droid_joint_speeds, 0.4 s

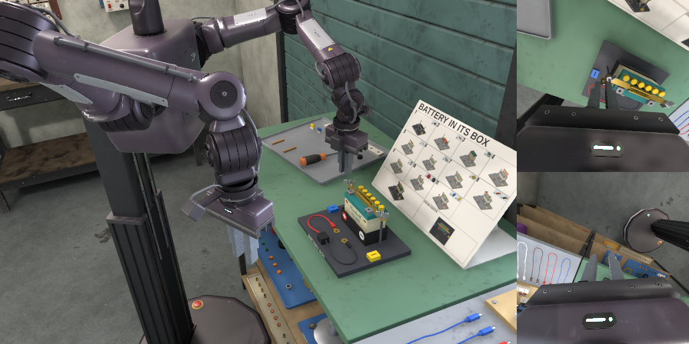R joints 5 131 -14 121 -61 31 62, 355 -431 294, 0 1 -100, -87 50 1, 21. L joints 102 17 -114 86 -71 13 28, 515 68 164, 0 0 -100, 77 -64 0, 9. Torso joints 839. Base. Camera 531 -986 814, -21 83 -52, 98 19 -8

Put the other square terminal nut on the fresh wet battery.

[0.00, 0.00, 0.00, 0.01, 0.00, 0.00, 0.01, 0.81, -0.07, -0.81, -0.04, -0.83, -0.01, 0.29, -0.53, 1.00, 0.001, 0.000, 0.000, 0.000]
